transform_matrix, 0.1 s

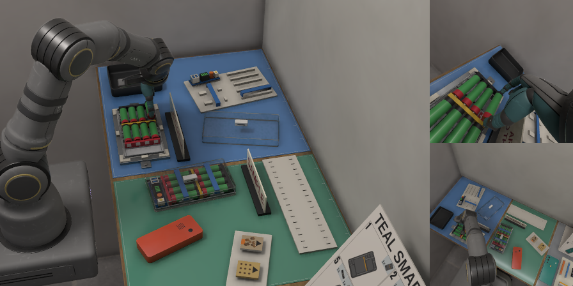R 343 316 47, 0 -9 -100, 1 100 -9, 40, tips 13 3 105, 13 73 105, 6 37 54. Base. Camera 223 -973 1043, 16 74 -66, 98 -21 1
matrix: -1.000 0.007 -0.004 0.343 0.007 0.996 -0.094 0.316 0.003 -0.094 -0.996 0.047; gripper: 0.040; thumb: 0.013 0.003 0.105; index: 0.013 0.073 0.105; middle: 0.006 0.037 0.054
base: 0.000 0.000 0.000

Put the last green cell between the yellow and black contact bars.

matrix: -1.000 0.007 -0.003 0.343 0.007 0.997 -0.076 0.315 0.002 -0.076 -0.997 0.044; gripper: 0.025; thumb: 0.013 0.010 0.105; index: 0.013 0.067 0.105
